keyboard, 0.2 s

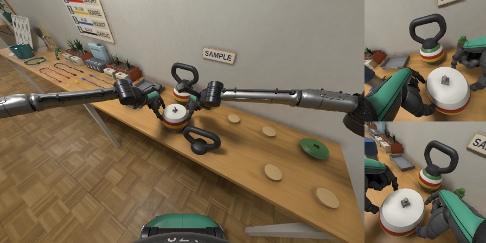R 26 413 423, -33 94 0, 6 2 100, 41, tips 14 9 124, 15 85 126, 6 43 70, -10 41 61, -22 40 55. L -94 413 428, 35 93 -4, -6 -2 -100, 39, tips 14 -10 125, 15 -84 126, 7 -43 70, -10 -41 61, -21 -40 56. Base. Head 0 41. Camera 499, 0 75 67, 100 0 0

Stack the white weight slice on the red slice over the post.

R> d8 r17 s1 z10 thumb 0 -2 0 index 0 3 0 middle 0 0 1 ring 1 -1 1 little 1 -1 2 L> a7 r17 w1 z11 thumb 0 3 0 index 0 -2 0 middle 0 0 1 ring 0 1 2
